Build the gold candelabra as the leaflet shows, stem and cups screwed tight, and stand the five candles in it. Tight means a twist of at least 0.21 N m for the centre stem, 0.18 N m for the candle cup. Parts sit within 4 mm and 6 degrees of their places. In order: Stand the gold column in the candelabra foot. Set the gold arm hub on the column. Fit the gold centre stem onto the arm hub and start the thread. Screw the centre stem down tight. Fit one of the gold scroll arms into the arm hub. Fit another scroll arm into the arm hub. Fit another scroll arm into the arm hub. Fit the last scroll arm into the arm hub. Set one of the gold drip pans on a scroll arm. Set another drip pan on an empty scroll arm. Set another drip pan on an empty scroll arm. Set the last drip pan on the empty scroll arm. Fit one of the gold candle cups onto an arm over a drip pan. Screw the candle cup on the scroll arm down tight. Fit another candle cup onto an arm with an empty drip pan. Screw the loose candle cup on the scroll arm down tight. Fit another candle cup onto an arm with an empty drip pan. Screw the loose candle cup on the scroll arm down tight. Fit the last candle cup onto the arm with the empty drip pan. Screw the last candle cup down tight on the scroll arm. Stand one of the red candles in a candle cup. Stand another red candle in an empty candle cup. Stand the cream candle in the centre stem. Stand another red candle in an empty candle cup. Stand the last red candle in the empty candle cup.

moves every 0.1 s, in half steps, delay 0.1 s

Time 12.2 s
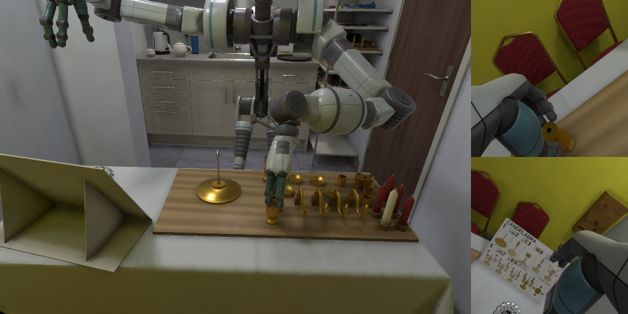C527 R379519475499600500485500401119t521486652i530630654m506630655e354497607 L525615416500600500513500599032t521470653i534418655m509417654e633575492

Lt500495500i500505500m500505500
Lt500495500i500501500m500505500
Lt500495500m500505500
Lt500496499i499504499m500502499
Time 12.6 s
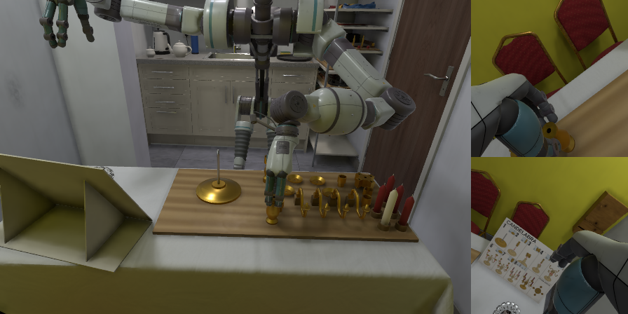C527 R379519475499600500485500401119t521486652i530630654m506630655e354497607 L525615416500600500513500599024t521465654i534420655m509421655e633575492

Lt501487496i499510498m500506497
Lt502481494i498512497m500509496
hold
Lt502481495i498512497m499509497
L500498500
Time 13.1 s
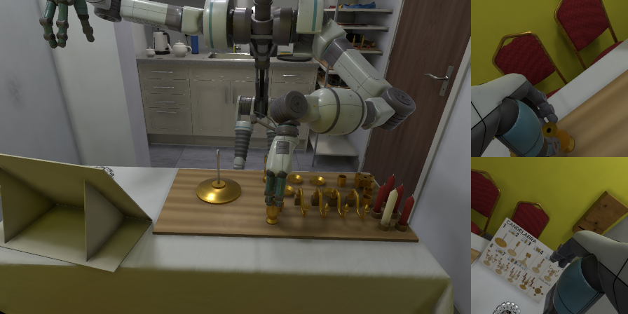C527 R379519475499600500485500401119t521486652i530630654m506630655e354497607 L525615416500600500513500599022t521464653i534421655m508422654e633575492

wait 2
L500482500e501486492
L500462502
L493430503t502480494i498512496m500509496
L486408512t502477493i498513496m500510496
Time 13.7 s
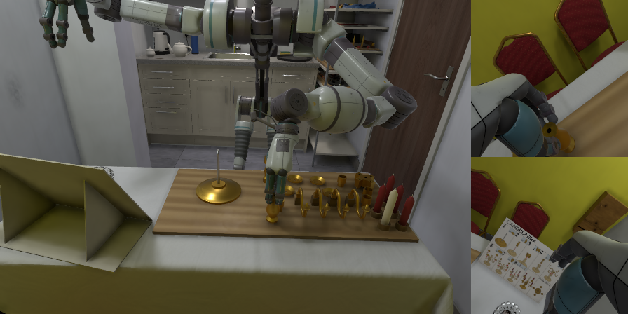C527 R379519475499600500485500401119t521486652i530630654m506630655e354497607 L525609416500600500513500599022t521464653i534421655m508422654e633573491

L466394527500504498500t503474492i498515495m500512495e477466464
L445396543500508498500t503473491e465466461
L427408556502510500500e449474458
L420418563502510500500e439480459
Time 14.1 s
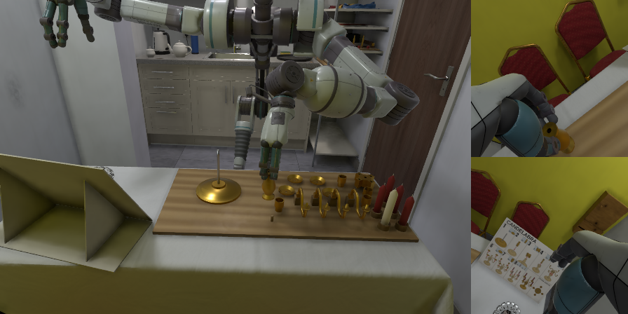C527 R379519475499600500485500401119t521486652i530630654m506630655e354496607 L518592422500600499516501599021t521464653i534422655m509423654e627567484

L413430570502510498500e429484457
L411432572500510498500e421484458
L408438574500510500500e415486461
L410446574502510500500e412486465
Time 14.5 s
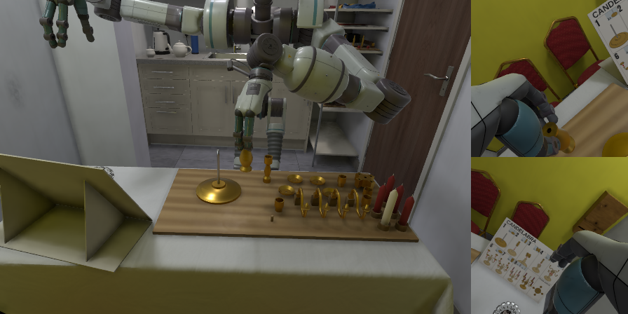C527 R379519475499600500485500401119t521486652i530630654m506630655e354496607 L498577438500600499524501597021t521463653i534422655m509423654e612564476

L415456569502508500500e414488469
L427468560e421492476
L449490543500502500500e445500488
L470504524500502500500
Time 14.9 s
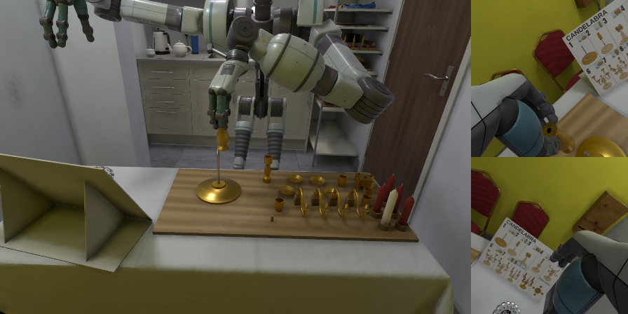C527 R378519475499600500485500401119t521486652i530630654m506630655e354496607 L484571450500600500527500596021t521463653i534422655m509423654e597563471

L488508510
hold
hold
L500498500
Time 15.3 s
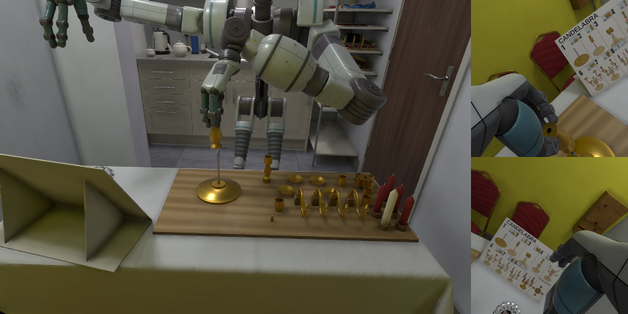C527 R379519475499600500485500401119t521486652i530630654m506630655e354497607 L482572451500600500528500596021t521463653i534422655m509423654e595563471

hold
L501498504
L506496511500500502500
L508496515
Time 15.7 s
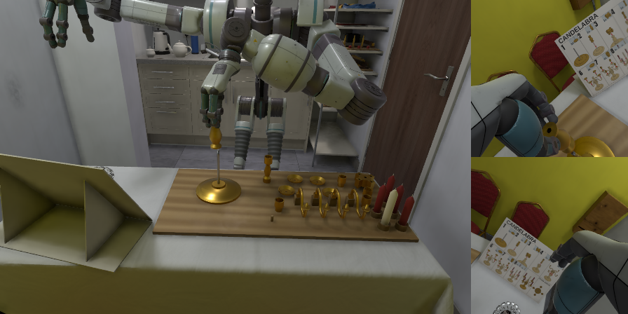C527 R379519475499600500485500401119t521486652i530630654m506630655e354497607 L482572452500600500528500596021t521463653i534422655m509423654e596564472

L508498515498500502500
L506500513
L503500507
hold
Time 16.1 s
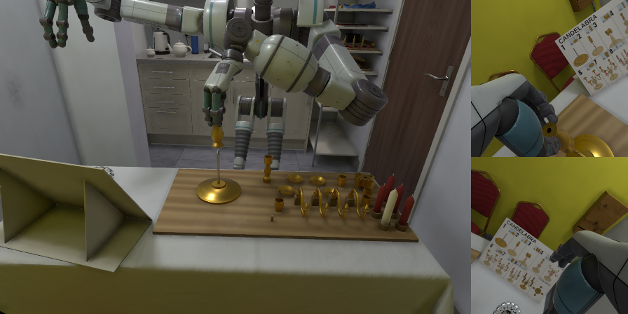C527 R379519475499600500485500401119t521486652i530630654m506630655e354497607 L484572454499600499528501596021t521463653i534422655m509423654e597565472

hold
L500498500
L500502500
L500506500500500502500
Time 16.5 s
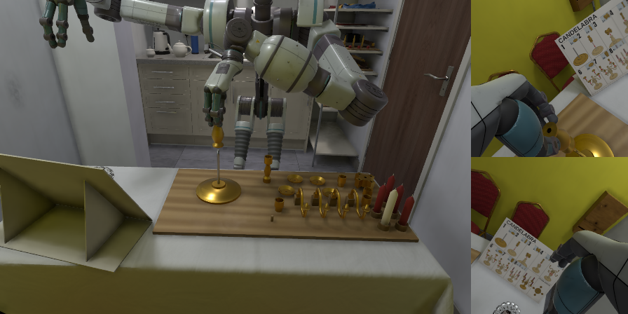C527 R379519475499600500485500401119t521486652i530630654m506630655e354497607 L484573454499600499528501596021t521463653i534422655m509423654e597565472

L500508500
L500506498
L500506498
L500506500
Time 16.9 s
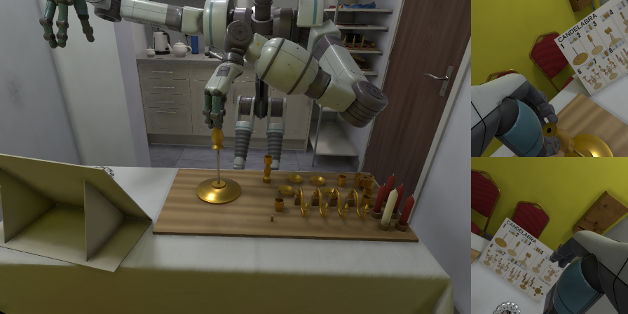C527 R379519475499600500485500401119t521486652i530630654m506630655e354497607 L484575454498600499528502596021t521463653i534422655m509423654e598566473

L500506502
L500506500
L500508500
L502510500
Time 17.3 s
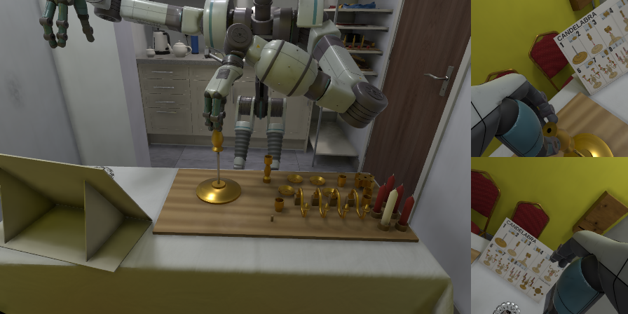C527 R379519475499600500485500401119t521486652i530630654m506630655e354497607 L483577454498600499528501596021t521463653i534422655m509423654e598567474

L500508502
L500504500
hold
Lt502474491i497516494
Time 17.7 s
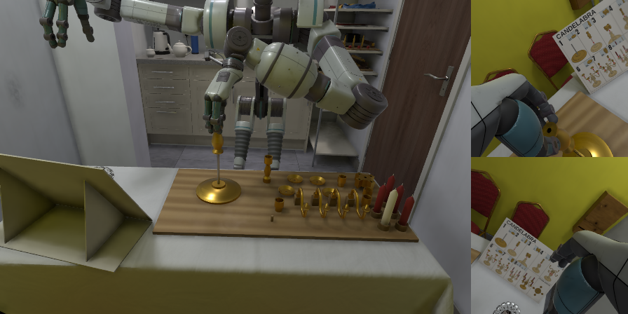C527 R379519475499600500485500401119t521486652i530630654m506630655e354497607 L484578454498600499528501596021t521463653i534422655m509423654e599568474

hold
hold
L500512500
L500530502
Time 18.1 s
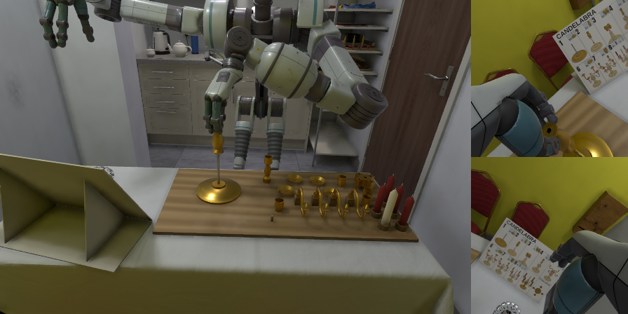C527 R379519475499600500485500401119t521486652i530630654m506630655e354497607 L483580454498600499528501596021t521464653i533422655m509423654e599568474

L502552502e516522514
L502562500e519524519
L502566500e519528521
L500566502500500502500e517530521
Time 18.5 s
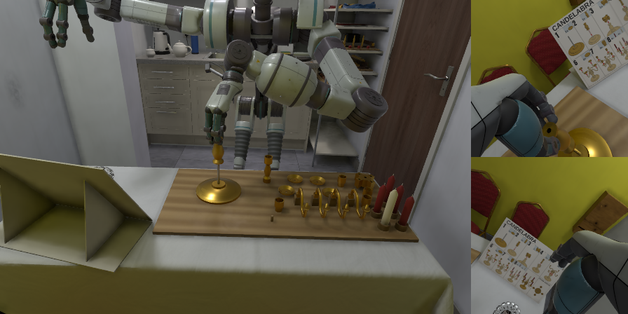C527 R379519475499600500485500401119t521486652i530630654m506630655e354497607 L484590454498600499528501596021t521464653i533422655m509423654e602573478

L500566502e515530520
L500564502e515528520
L500554502e512522518
L502544502
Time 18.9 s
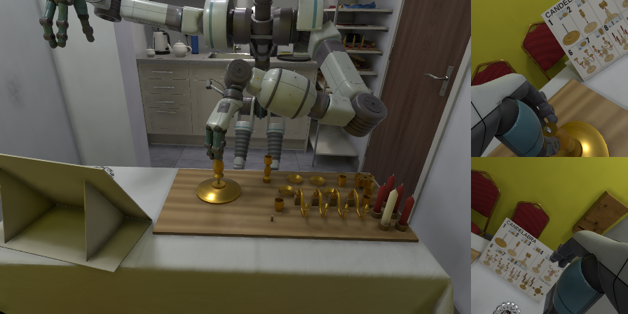C527 R379519475499600500485500401119t521486652i530630654m506630655e354497607 L484604454498600499528501596021t521464653i533422655m509423654e604579482

L500528500
L500516500
L500504500
hold
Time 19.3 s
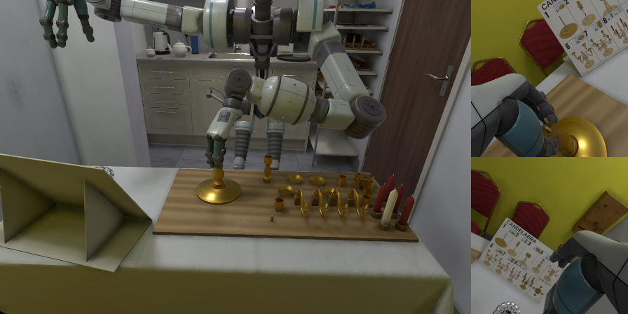C527 R379519475499600500485500401119t521486652i530630654m506630655e354497607 L484608454498600499528502596021t521464653i533422655m509423654e605581483

hold
L500500500t502480494i499512496m500509496
Lt501493499i500504499m500503499
Lt500501500i499500500m500499500
L500496502i499499500
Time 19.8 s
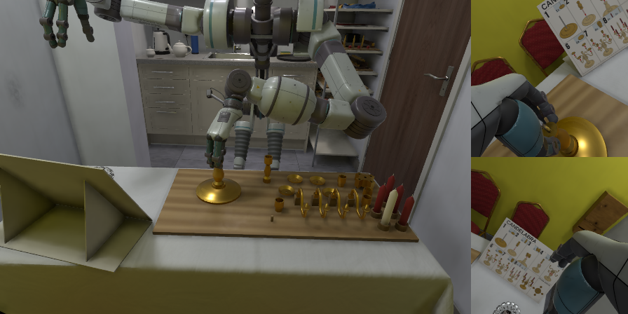C527 R379519475499600500485500401119t521486652i530630654m506630655e354497607 L484608454497600499528502596023t522465653i534421655m509422654e605581484

L500482500m500499500
L504464501t500500499i500499500m500499500
L526458502500498500500t500502500i500498500m500497500
L554466504502494500500t500506500i500493500m500493500e544480500
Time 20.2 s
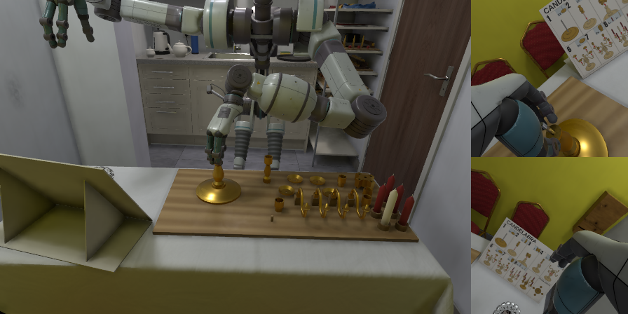C527 R378519475499600500485500401119t521486652i530630654m506630655e354497607 L487602454497600499527502596028t521467653i534418655m509419655e606579483

L590480507502486500500t500509501i500491500m500490500e573486515
L616490507502476498500t500511500i500490500m500489500e589492529
L632502511502462498500t500511500i500490500m500489500e589502541
L636504510502452498500t500511500i500489500m500489500e582502544
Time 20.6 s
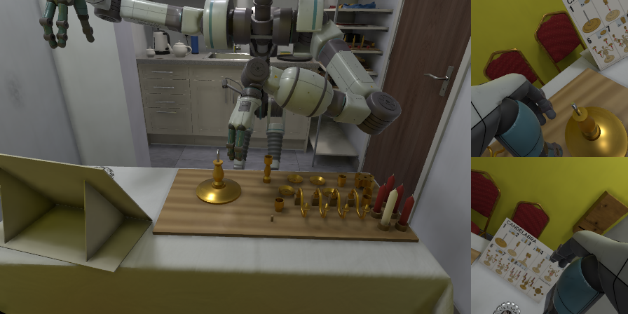C527 R379519475499600500485500401119t521486652i530630654m506630655e354497607 L506600456497600499512501599050t521478653i534407655m509407655e622577488

L636510512502446498500t500509500i500491500m500491500e576506547
L636510510503442496500e572502547
L636514510503442496500e570500549
L636514508503442496500e577472539
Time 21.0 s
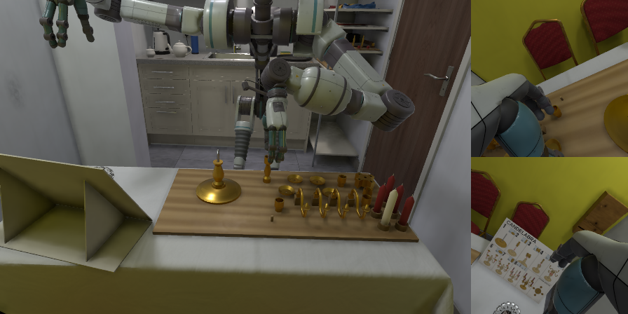C527 R379519475500600500485500401119t521486652i530630654m506630655e354497607 L537602459497600500470499595068t521486653i534398655m509398655e638578498

L638516510503442496500e590424519
L638514508503442496500e596386510
L638518510503442496500e590388517
L636516508503442496500e581404530
